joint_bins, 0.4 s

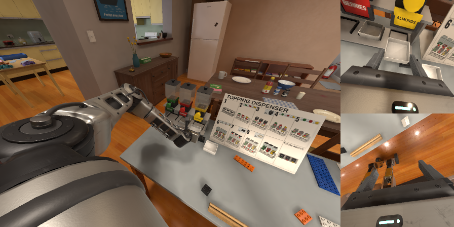R joints 103 78 -98 143 -85 91 -116, 272 -260 260, 0 0 -100, 0 -100 0, 110. L joints 71 48 -121 93 -6 -56 -57, 547 309 58, 82 21 -53, 25 -97 0, 69. Torso joints 474. Base. Head 45 38. Camera 101 61 580, 56 56 -61, 71 -71 0

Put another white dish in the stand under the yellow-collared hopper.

128 128 128 128 128 128 128 255 129 126 128 123 130 129 125 137 128 128 128 128 128 128
